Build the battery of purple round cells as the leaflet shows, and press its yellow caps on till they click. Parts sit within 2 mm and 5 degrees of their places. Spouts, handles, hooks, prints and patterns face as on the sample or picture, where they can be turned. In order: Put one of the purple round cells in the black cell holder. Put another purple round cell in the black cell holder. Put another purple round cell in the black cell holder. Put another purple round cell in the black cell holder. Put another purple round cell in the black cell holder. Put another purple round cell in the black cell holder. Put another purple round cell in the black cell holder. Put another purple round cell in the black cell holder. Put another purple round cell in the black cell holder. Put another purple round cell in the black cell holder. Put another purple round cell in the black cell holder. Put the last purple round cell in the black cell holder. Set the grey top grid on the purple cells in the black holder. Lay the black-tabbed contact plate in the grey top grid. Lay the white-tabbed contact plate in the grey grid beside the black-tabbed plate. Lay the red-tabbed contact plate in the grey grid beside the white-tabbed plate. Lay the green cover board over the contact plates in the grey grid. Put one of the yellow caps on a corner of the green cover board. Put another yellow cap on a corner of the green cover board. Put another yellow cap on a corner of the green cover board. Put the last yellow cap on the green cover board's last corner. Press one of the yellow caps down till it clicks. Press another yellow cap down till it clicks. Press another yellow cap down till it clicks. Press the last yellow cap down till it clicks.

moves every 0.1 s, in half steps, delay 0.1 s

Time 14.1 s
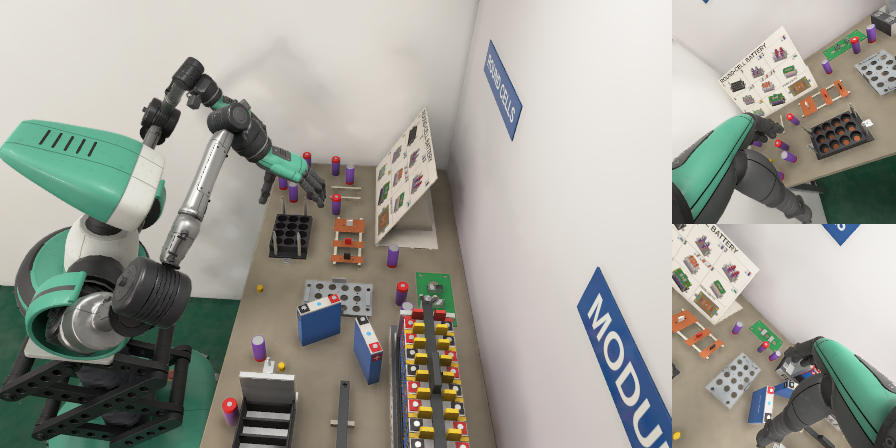C541 R482660454499600500599501511096t515488623i521606624m504606625r487607622l472604602e433651379 L442676535500600500401501489096t515512623i521394624m504394625r487393622l472396602e375683580

hold
R500498500
R499494498
R497488500e503496500 Le493494501
R497484500e503492500 L500500500
R497480500e500486500 L499500498e484486502
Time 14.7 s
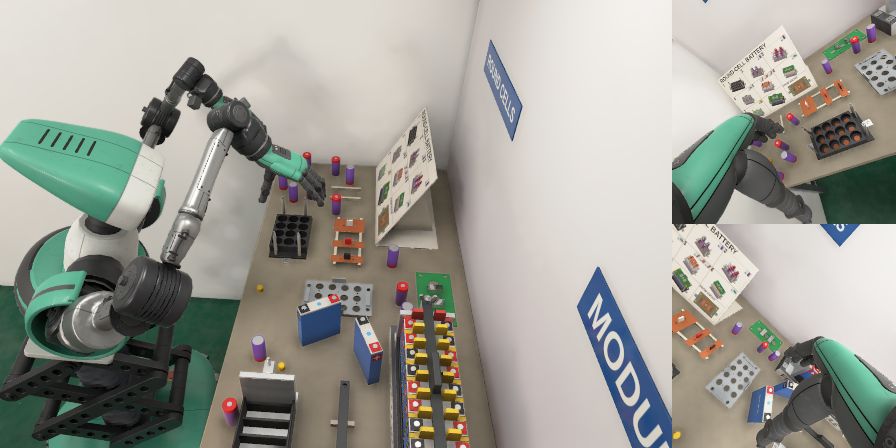C541 R482659454499600500599501511096t515488623i521606624m504606625r487607622l472604602e433650379 L442676535500600500401500489096t515512623i521394624m504394625r487393622l472396602e375683581

R497480500e498484501 Le481488502
R498474501e496478501 L500502500e478484502
R498472501e496474501 Le478480502
R497468500e493470501 Le476478501
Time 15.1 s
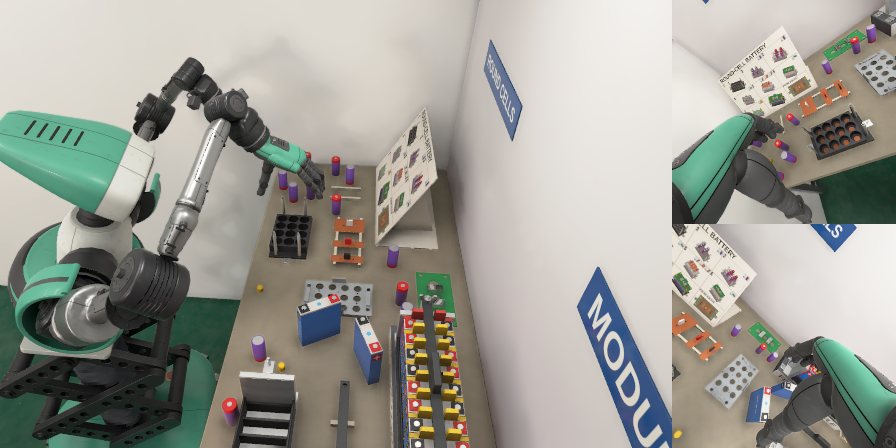C541 R482654454499600500599501511096t515488623i521606624m504606625r487607622l472604602e433647380 L442677535500600500401500489096t515512623i521394624m504394625r487393622l472396602e371680581

R499466498e491466502 Le473476501
R500464500e491464502 Le473474501
R500460500500500497500e491460502 Le470470501
R500458500e488458501 Le470466501
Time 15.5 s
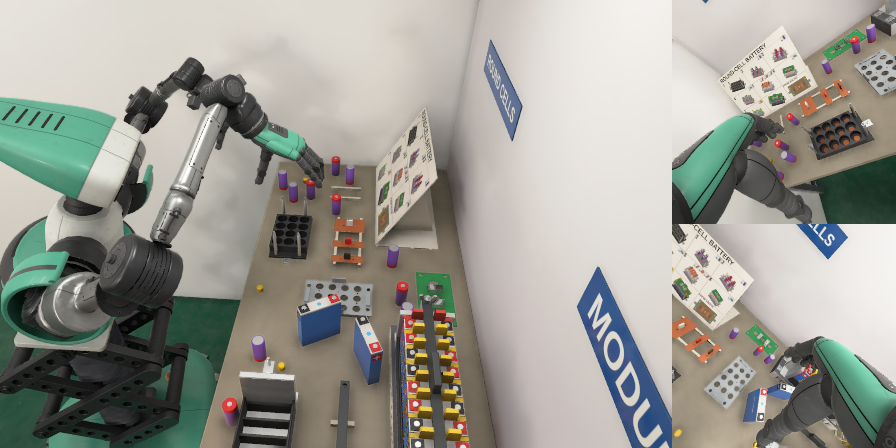C541 R482646454499600500599501511096t515488623i521606624m504606625r487607622l472604602e431640380 L442677535500600501401501489096t515512623i521394624m504394625r487393622l472396602e366675581

R499458498e490458503 Le470468501
R500456500e489456506 Le473468501
R500454500e489456506 L499502498e474468500
R500452500e491456507 L497502500e474468500
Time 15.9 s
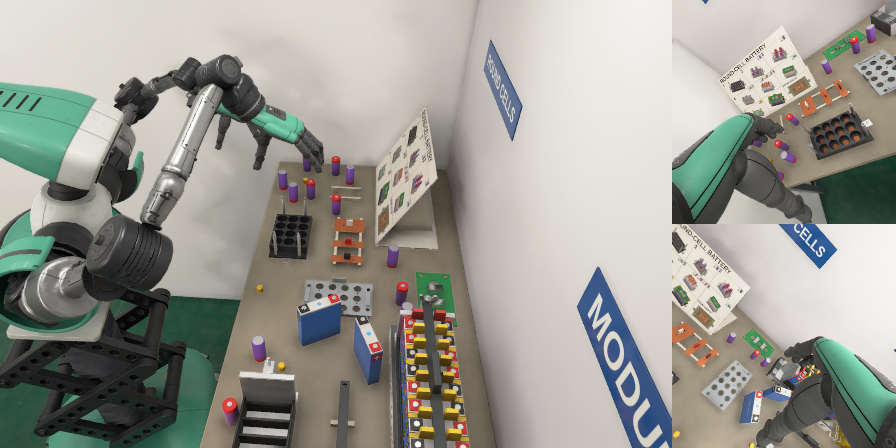C541 R481637454500600500599500511096t515488623i521606624m504606625r487607622l472604602e429631381 L442677535500600501401500489096t515512623i521394624m504394625r487393622l472396602e360668581

R500452500e491456507 Le476466498
R500454500e489456506 Le476464498
R500458500e489456506 Le479462499
R502458499e491456505 Le479462499
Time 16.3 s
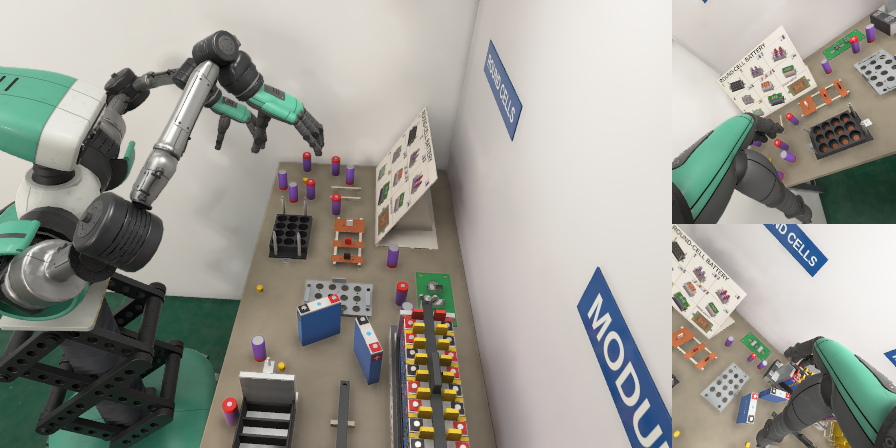C541 R481628454500600500599500511096t515488623i521606624m504606625r487607622l472604602e427622382 L442677535500600501401500489096t515512623i521394624m504394625r487393622l472396602e355661581

R502456499e489456506 Le480462498
R502458499e491458505 L499498498e482462499
R500460500e492458506 Le483464498
R500462500e492460506 Le484464499
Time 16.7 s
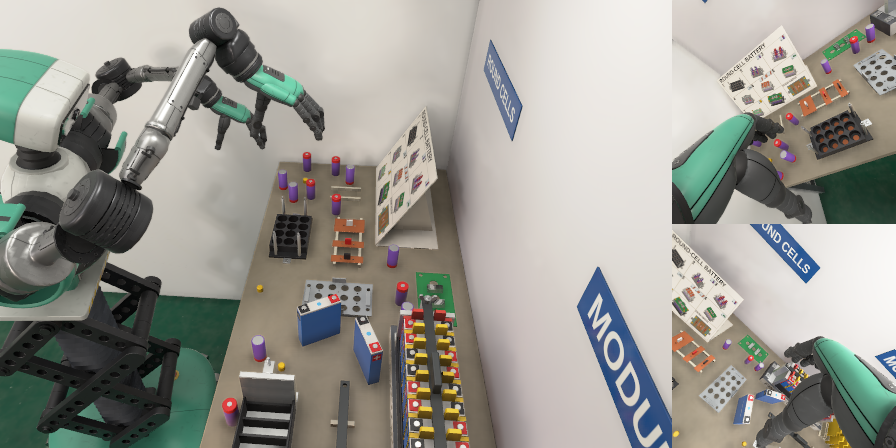C541 R482619453500600500599500511096t515488623i521606624m504606625r487607622l472604602e425613383 L442677535500600501401500489096t515512623i521394624m504394625r487393622l472396602e352653581

R500462500e494462505 Le486466498
R502464499e494462505 Le487466500
R500464500500500500500e494462505 Le489464499
R500466500e495464504 Le489464499
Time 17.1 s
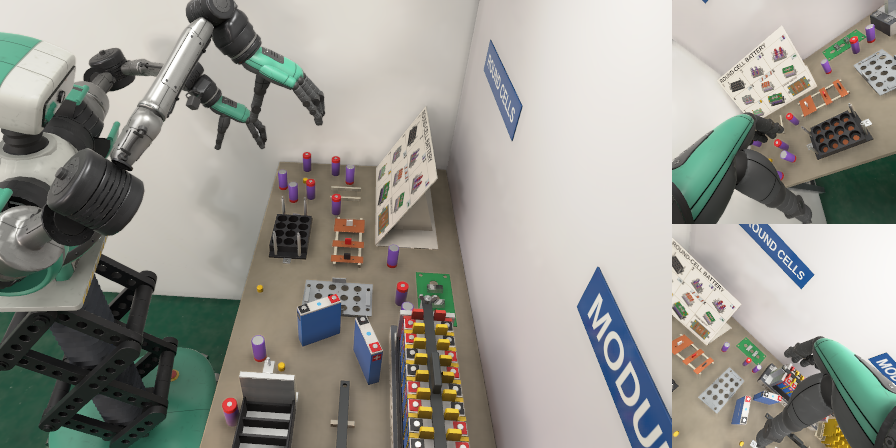C541 R482611453500600500599500511096t515488623i521606624m504606625r487607622l472604602e423605384 L442677535501600501401501489096t515512623i521394624m504394625r487393622l472396602e349646580

R500468500e497464502 L499498498e490464500
R502472499e497466500 Le492464499
R502476499e497470500 L500498500499500498500e492468499
R502480499501500502500e498478501 L500498500e494476499
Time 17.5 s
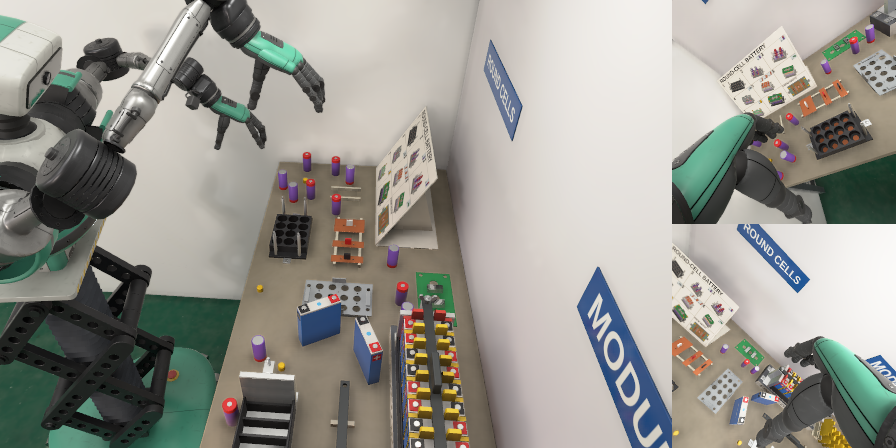C541 R482605454500600500599500511096t515488623i521606624m504606625r487607622l472604602e422598384 L442677535500600501401501489096t515512623i521394624m504394625r487393622l472396602e348638580

R500484500e500484503 Le497484500
R501488502e500488503 L500496500500500500500
R501490502
R500494500
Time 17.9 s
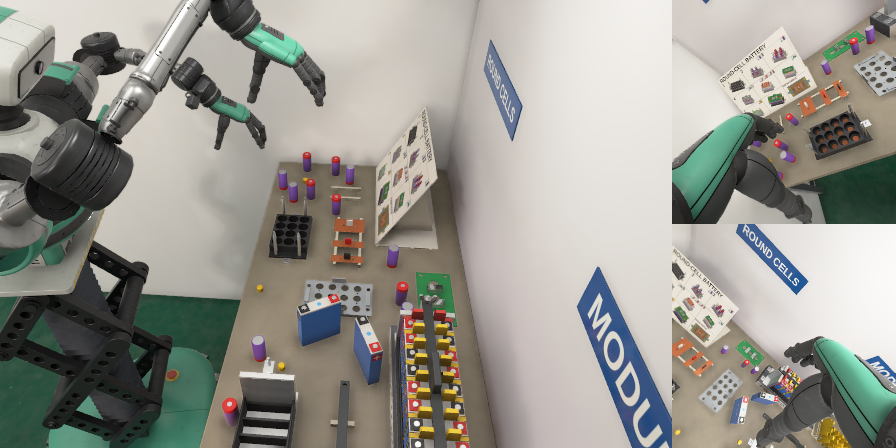C541 R482603454499600500599501511096t515488623i521606624m504606625r487607622l472604602e422594385 L442676535501600500401501489096t515512623i521394624m504394625r487393622l472396602e347634580

hold
hold
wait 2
R498498501
R499504508505500504500
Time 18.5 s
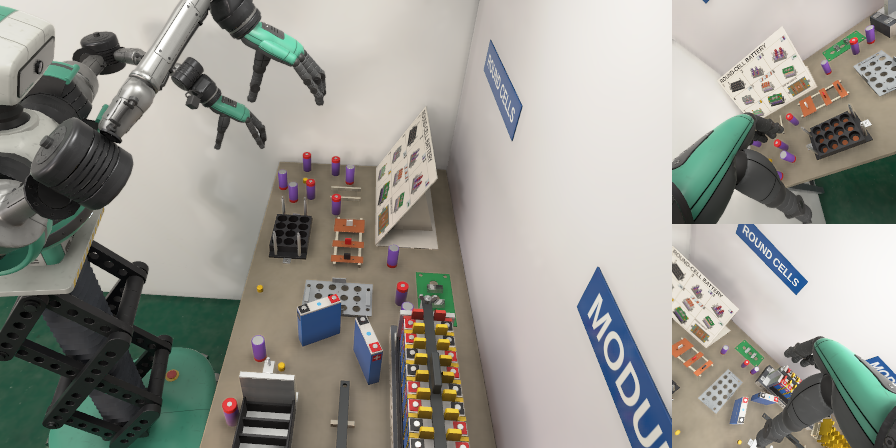C541 R482602454499600500599501511096t515488623i521606624m504606625r487607622l472604602e422594385 L442676535501600500401501489096t515512623i521394624m504394625r487393622l472396602e347634580

R495512519515498506500
R491520535524496512500
R484526548536496517500
R477528558547498524500e516532485
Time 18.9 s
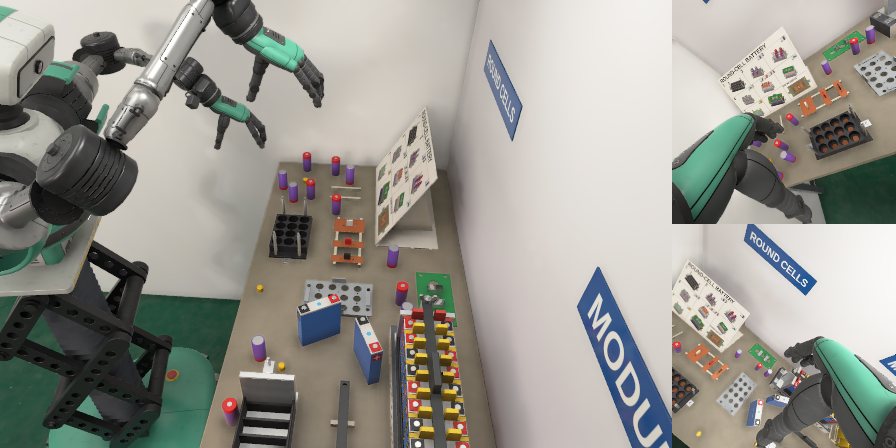C541 R481605458495599509599504513096t515488623i521606624m504606625r487607622l472604602e423596384 L442676535501600500401501489096t515512623i521394624m504394625r487393622l472396602e347634580

R469526567556500533500e516540478
R458514573566502542500e517546476
R453498573575504551500e516554472
R453474567584510559500e514558469
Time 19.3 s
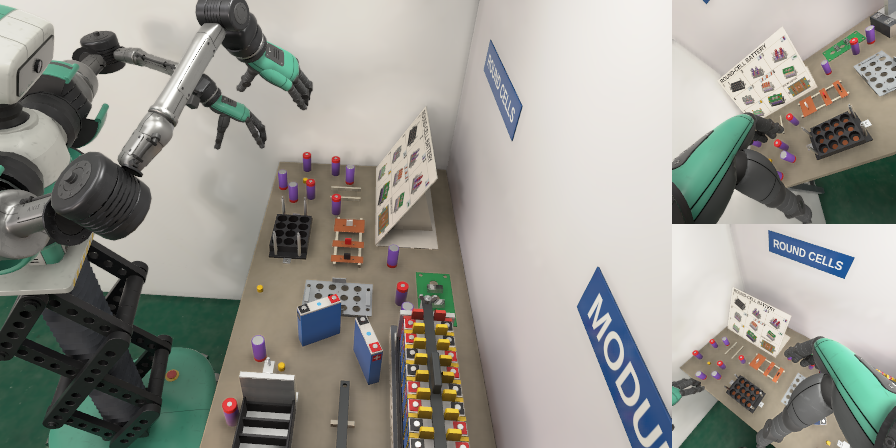C541 R473609475470581550595523519096t515488623i521606624m504606625r487607622l472604602e426604381 L442676535501600500401501489096t515512623i521394624m504394625r487393622l472396602e347634580

R459450552587514566500e511564466
R472424532589516572500e506564462
R485404509590516577500e502556463
R502392486592516585500e496554460
